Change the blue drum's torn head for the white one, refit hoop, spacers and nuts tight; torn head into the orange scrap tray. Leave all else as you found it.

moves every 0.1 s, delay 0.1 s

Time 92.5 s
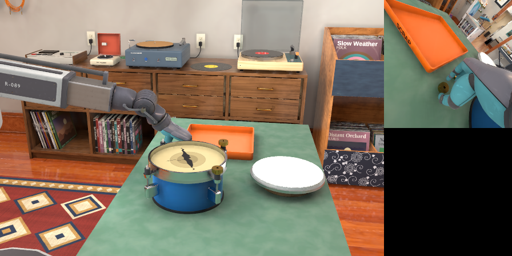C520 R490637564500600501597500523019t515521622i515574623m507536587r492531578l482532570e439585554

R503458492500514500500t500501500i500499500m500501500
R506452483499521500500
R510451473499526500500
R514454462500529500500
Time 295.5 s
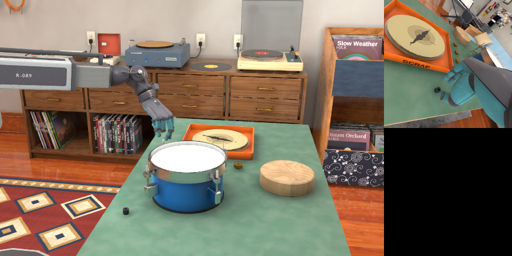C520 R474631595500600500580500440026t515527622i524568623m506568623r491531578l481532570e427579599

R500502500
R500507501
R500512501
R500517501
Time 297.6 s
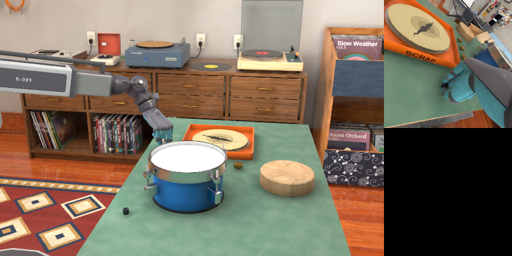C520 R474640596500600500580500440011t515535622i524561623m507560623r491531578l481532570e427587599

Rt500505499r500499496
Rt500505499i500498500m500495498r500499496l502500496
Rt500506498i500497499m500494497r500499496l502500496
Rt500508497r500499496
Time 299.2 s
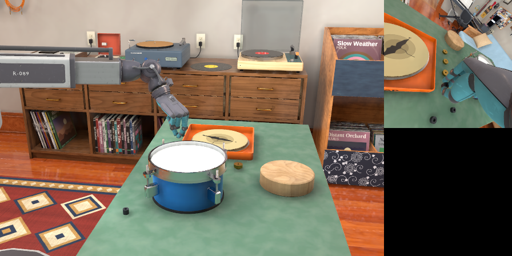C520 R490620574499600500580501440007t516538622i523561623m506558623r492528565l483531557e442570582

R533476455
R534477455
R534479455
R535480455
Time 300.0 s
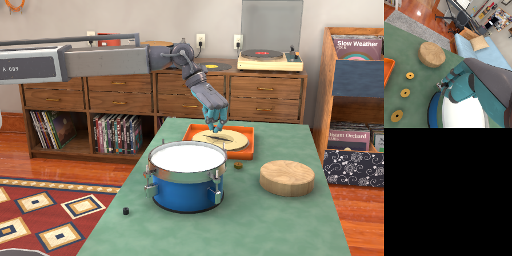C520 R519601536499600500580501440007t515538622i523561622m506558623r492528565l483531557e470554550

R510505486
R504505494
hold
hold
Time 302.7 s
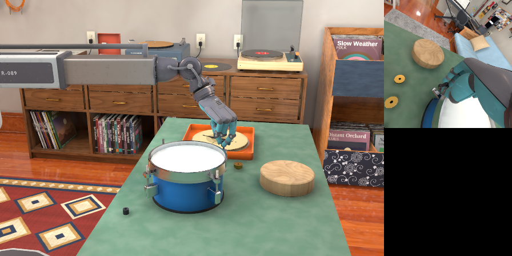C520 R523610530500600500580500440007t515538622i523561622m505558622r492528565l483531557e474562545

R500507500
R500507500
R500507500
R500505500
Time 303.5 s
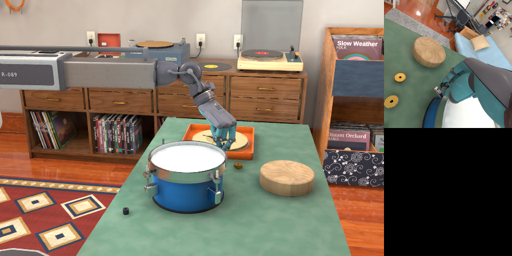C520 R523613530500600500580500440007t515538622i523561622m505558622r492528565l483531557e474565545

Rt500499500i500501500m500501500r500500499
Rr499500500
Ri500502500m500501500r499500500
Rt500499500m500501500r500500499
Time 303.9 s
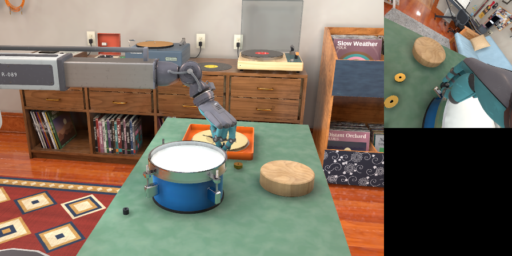C520 R523613530500600500580500440010t515536622i524562622m505560623r492528565l483531557e474565545

Rt500497500i500503500m500503500r500500499
Rt500490500i500508500m500509500r500500503l500500503
Rt500490500i500510500m500509500r500501506l500500505
Rm501507500l499501510
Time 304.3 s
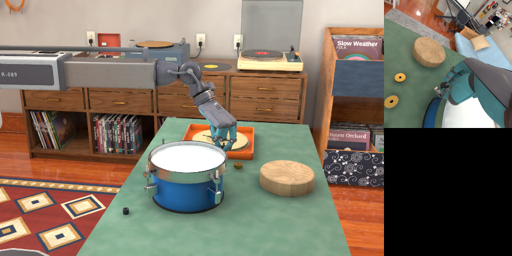C520 R523613530500600500580500440021t515531622i524567622m505565623r492528566l483531558e474565545

Rr499503507l500500506
Ri500500501r499502505
Rr499502506l500500505
Ri500498500r500501503
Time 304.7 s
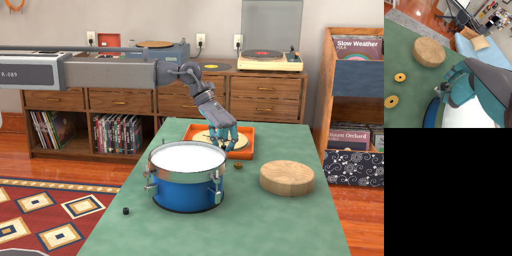C520 R523613530500600500580500440031t515525622i524573623m506570623r491531574l482531565e474565545

R501500500i500498500r500500502
Ri500498500r500500501l500501502
R500499500
R500492500l500501502
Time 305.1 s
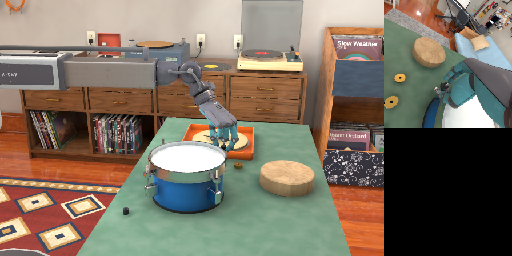C520 R523613530500600500580500440030t515525622i524570623m506570623r491531578l482531569e474565545

R499484501t500501500i500498500m500499500
R494477505500496500500t500503500i500497500
R487474512500491500500t501508498i500494499m500496499r500499497l501500498
R475479523501485500500t500501500i500499500m500499500r500500499l500501501
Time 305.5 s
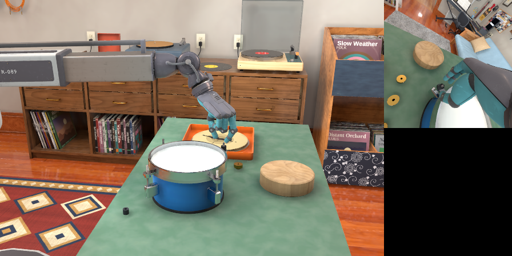C520 R521605532500600500582500443027t515527622i524568623m506569623r491531578l482532570e472559546

R465487533501479500500i500501500
R459496538500474500500r500500501l500501502
R457504540500472500500
R456512540501470500500
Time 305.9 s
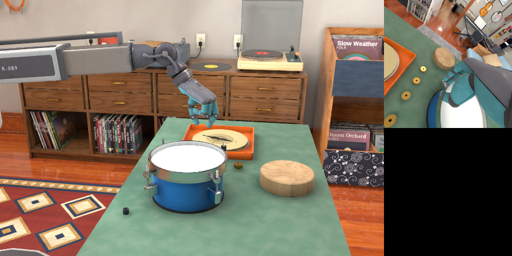C520 R506600546500600499596500472026t515527622i524568623m506568623r491531578l482532570e456553550

R457518540501469500500
R459524538501469500500
R461529537501469500500
R462533535501470501500
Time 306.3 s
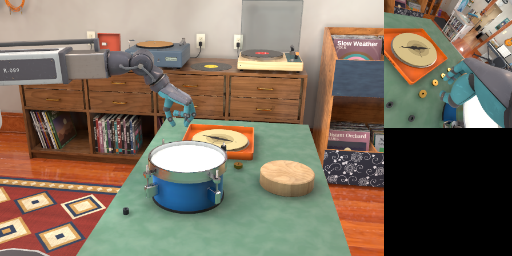C520 R488608562501600499599499516026t515527622i524568623m506568623r491531579l482532570e438559554

R465536533501472501500
R470538528501475501500
R476537523501480501500
R484531515501486501500
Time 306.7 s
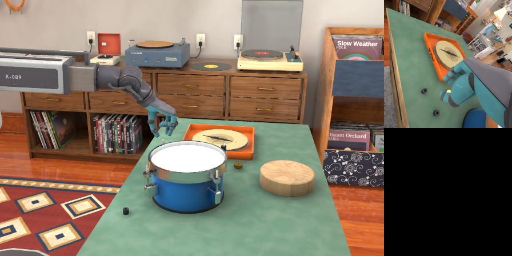C520 R474622575501600499585500552026t515527622i524568623m506568623r491531579l482532570e428570556

R490524509501490500500
R496514504
hold
hold
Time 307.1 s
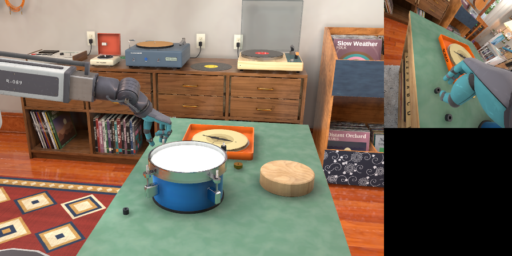C520 R470630579501600500578499562026t515527622i524568623m506568623r491531579l482532570e426578557

hold
R499507499
R498513498
R499519499
R499521499
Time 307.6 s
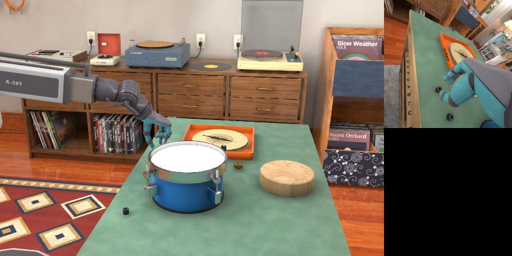C520 R470633578501600500578499562026t515527622i524568623m506568623r491531579l482532570e425580557

R499519500
R500514499
R501508500
hold
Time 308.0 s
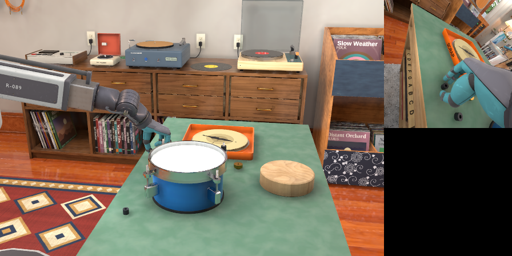C520 R470640578501600500578499562026t515527622i524568623m506568623r491531579l482532570e425586557

hold
Rt500502500i500497500m500499500
Rt500505500i500494500m500495500
Rm500492500
Rt500504500i500494499m500495500
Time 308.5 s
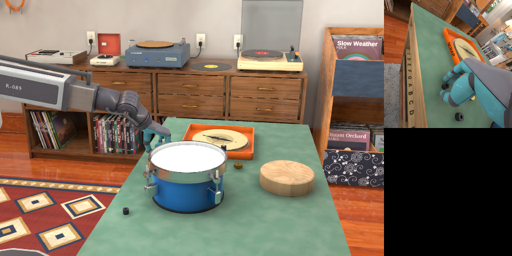C520 R470641578501600500578499562023t515529622i524566623m506567623r491531579l482532570e425587557

Rt500504500i500495499m500495500
Rt500504500m500496500
Rt500504500m500497500
Rt500501500
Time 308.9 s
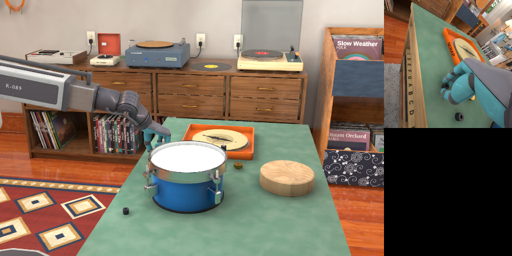C520 R470641578500600500578499562011t515534622i524559622m506560623r491531579l482532570e425587557

Rt500499500m500500499
hold
hold
Rt500504499i500503501m500498500r500500499
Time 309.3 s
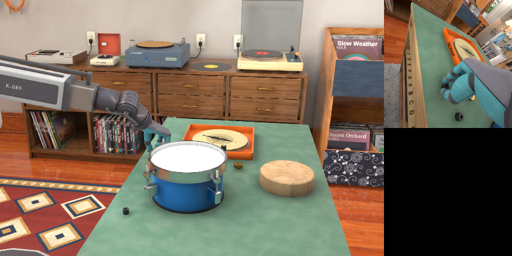C520 R470641578500600500578499562011t515533622i524559622m506559622r491531579l482532570e425587557

Rt501509497i499501500m500496499r500499497l501500498
Rt501513495i499498499m500494498r500499496l502499496
Rt500508497i499498499m500496498r500499496
Rt500506498m499495498r500499496l502499496
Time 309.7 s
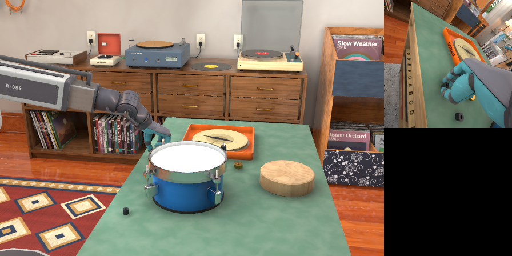C520 R470641578500600500578499562008t516536621i523561622m507559623r491531577l482532569e425587557

Rt500505499r500499496l501499496
Rr500499496l501499496
Rr500499496l501499496
R500500499t499506498i500498500r500499496l501500497
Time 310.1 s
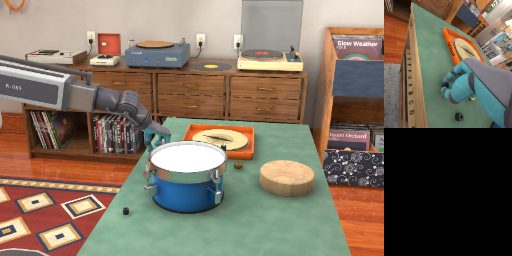C520 R470641578500600500578499562008t516536621i523561622m506558622r492530573l483531563e425587557

R500493499
R501484499r500499496l500500498
R502474495
R503466489i500497499r500499496l500500498
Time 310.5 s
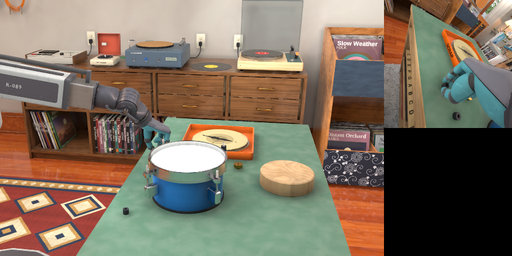C520 R470637578500600500578499562008t515536621i523561622m506558622r492529569l484530560e425584557

R505460479
R507458470500499501500t500508497m500495498r500500497l500501499
R509460463t500509497i499497500m500494498
R510463458m500494497r500501497
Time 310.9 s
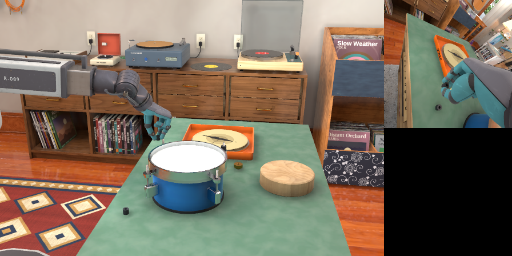C520 R471620570500600500578500562008t515536621i524560622m506558622r492528566l483530557e427570550

R510467455i499496499l501500500
R511471454t500509497m500493497
R511477456
R509484460
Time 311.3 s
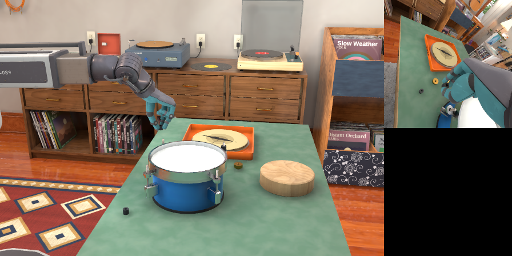C520 R475605551500600500578500563007t515537621i523560622m506558622r492529565l483531557e432558534

R506496470
R504505481
R503506491
hold
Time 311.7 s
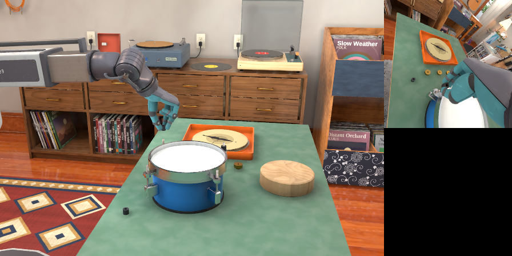C520 R478602538500600500578500563007t515537621i523560622m506558622r492529565l483531556e435555523

hold
hold
R500503500
R499505500
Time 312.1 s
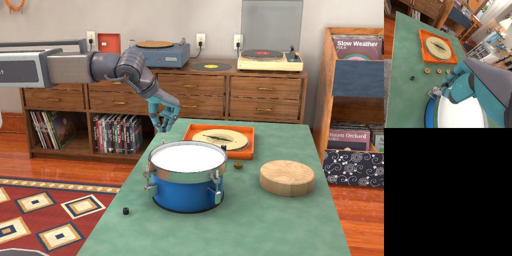C520 R479602537500600500578500563007t515537621i523560622m506558622r492529565l483531556e435555523

R499506501
R499507501
R500507501
R500506500t499509496r500500498
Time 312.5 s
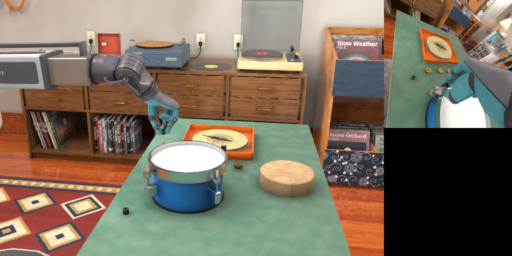C520 R478604537500600500578500563007t515537621i523560622m506558622r492529565l483531556e435557523

R499506500
R499506500
R500507500
R501507500
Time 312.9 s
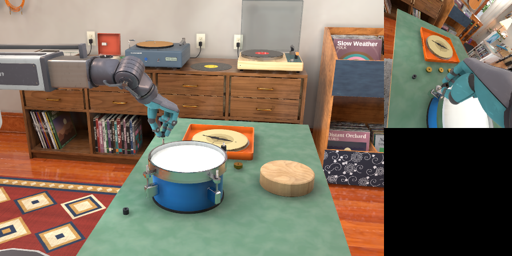C520 R478606537500600500578500563007t515537621i523559622m506558622r492528564l483531556e434559523

R501507500
R500507501
R500507500
R500506500
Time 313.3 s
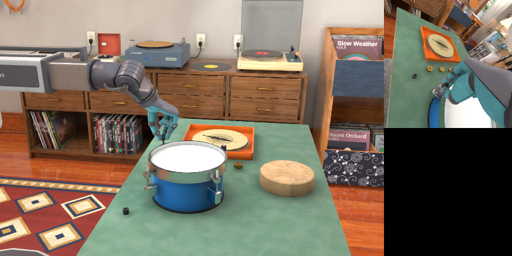C520 R478609537500600500578500563007t515537621i523559622m506558622r492528564l483531556e434561523

R500506500
R500506500
R500507500
R500507500
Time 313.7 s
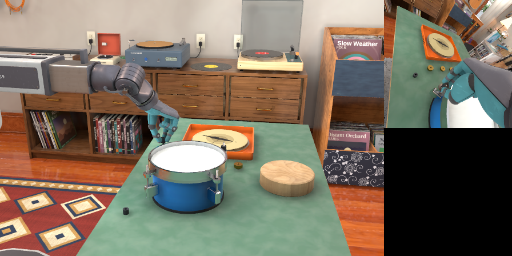C520 R478611537500600500578500563007t515537621i523559622m506558622r492528564l483531556e434562523

R500507500
R500507500
R500506500
hold
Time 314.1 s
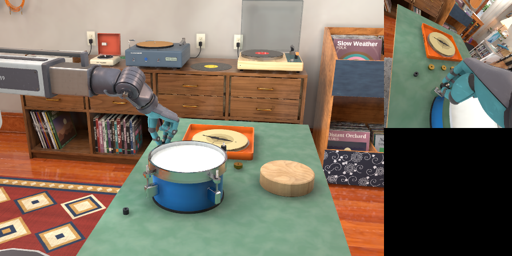C520 R478614537500600500578500563007t515537621i523559622m506558622r492528564l483531556e434565523

hold
hold
Rt500504499i500498500m500496498r500500499
R501500500t500499500i500499500m500499500r500500501l501500500
Ri500501500m500501500r499500500l499500500
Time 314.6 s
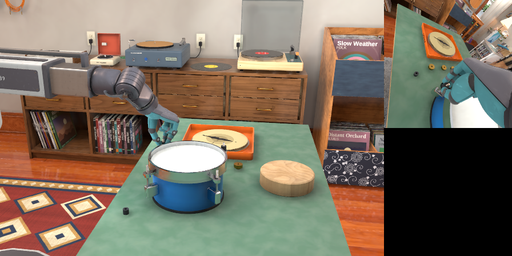C520 R478614537500600500578500563008t515536621i523560622m506558622r492528564l483531556e434565523

R500501500i500501500m500501500r500500499l499500500
Rt500500499i500502500m500501500r500500499l500500501
Rt500499500i500502500m500501500l501500500
Rt500494500i500506500m500506500r500500501l501500501
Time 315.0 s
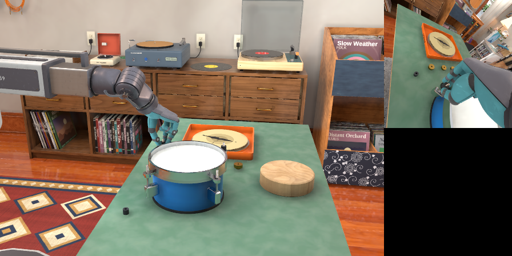C520 R478614537500600500578500563011t515535621i524561623m506560623r492528564l483531556e434565523

Rt500491501i500510500m500512500r499501505l500499505
Rm500510500r499501506l500500509
Rl500500507
Ri500501500m500501500r500502507
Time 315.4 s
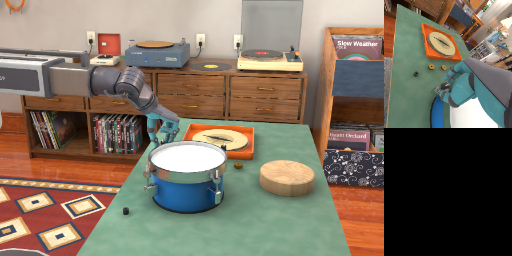C520 R478614537500600500578500563029t515527622i524570623m506570623r492529570l483530562e434565523

Ri500499500r500502506l500502507
Rr500502506
Rl499502506
R501500500
